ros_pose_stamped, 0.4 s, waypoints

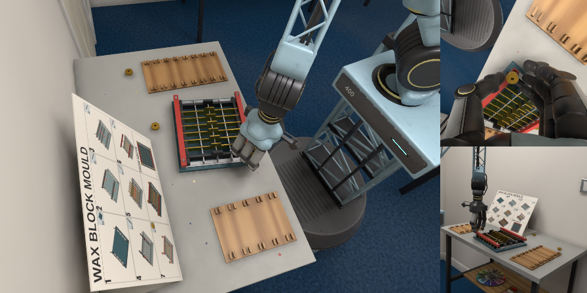R 474 -51 874, 0 0 -100, 94 34 0, 34, tips 0 -29 175, 30 27 178, 0 28 178, -30 28 178. Camera 836 243 1610, -32 -40 -86, -88 46 11
pose: {position: {x: 0.4743, y: -0.0506, z: 0.8744}, orientation: {x: -0.573, y: -0.819, z: 0.001, w: 0.002}}
gripper: {position: 0.0336}
thumb: {thumb_x: 0.0000, thumb_y: -0.0293, thumb_z: 0.1755}
index: {index_x: 0.0303, index_y: 0.0273, index_z: 0.1776}
middle: {middle_x: 0.0000, middle_y: 0.0276, middle_z: 0.1781}
ring: {ring_x: -0.0303, ring_y: 0.0278, ring_z: 0.1782}

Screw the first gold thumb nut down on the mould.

pose: {position: {x: 0.4741, y: -0.0500, z: 0.8740}, orientation: {x: -0.211, y: -0.978, z: 0.001, w: 0.002}}
thumb: {thumb_x: 0.0000, thumb_y: -0.0294, thumb_z: 0.1754}
index: {index_x: 0.0303, index_y: 0.0266, index_z: 0.1775}
middle: {middle_x: 0.0000, middle_y: 0.0275, middle_z: 0.1781}
ring: {ring_x: -0.0303, ring_y: 0.0278, ring_z: 0.1785}
